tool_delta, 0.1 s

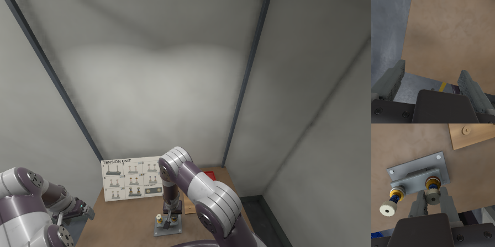R -65 822 292, 0 100 0, 100 0 -1, 25. L -514 728 240, 0 100 0, 97 0 23, 94. Base. Camera 965, 0 56 83, 100 0 0

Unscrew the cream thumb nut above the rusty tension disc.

R499501500500500445492 L500500500 B500500500
